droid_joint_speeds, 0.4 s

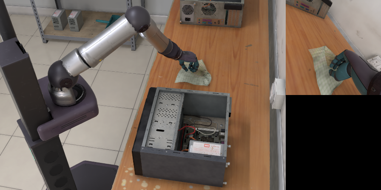R joints 12 63 25 86 60 -27 -66, 693 37 40, 11 -2 -99, 98 -18 11, 5, tips 15 35 123, 21 55 124, 4 55 125, -12 58 122, -28 60 109. Torso joints 692. Camera -205 -1105 1252, 35 63 -69, 84 -53 -7

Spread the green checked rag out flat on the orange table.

[0.01, 0.14, 0.01, -0.05, -0.18, -0.04, 0.13, 0.96, -0.003, -0.016, 0.005, -0.001, 0.011, 0.002, 0.000, 0.007, 0.003, 0.000, 0.000, 0.000, 0.000, 0.000, 0.000, 0.000]
